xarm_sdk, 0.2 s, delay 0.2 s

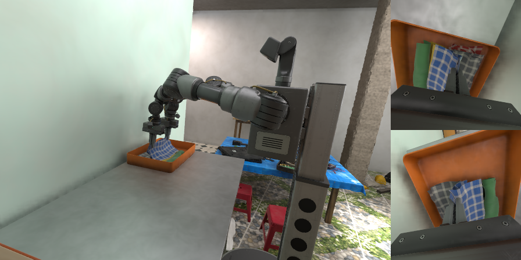R 684 -124 107, 8 1 -100, -99 -13 -8, 3. L 657 72 106, 8 1 -100, 99 13 8, 3. Base. Camera 5 984 452, 39 -89 -21, -90 -42 8
right.set_servo_cartesian([683.6, -123.9, 106.8, -175.4, 0.0, -82.4])
right.set_gripper_position(22)
left.set_servo_cartesian([657.1, 72.5, 106.4, 175.4, 0.2, 97.5])
left.set_gripper_position(26)
base.move(0.0, 0.0, 0.0)

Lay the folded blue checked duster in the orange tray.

right.set_servo_cartesian([705.6, -121.1, 92.1, -171.8, 0.2, -82.8])
right.set_gripper_position(5)
left.set_servo_cartesian([679.2, 74.7, 92.8, 171.8, 0.2, 97.5])
left.set_gripper_position(29)
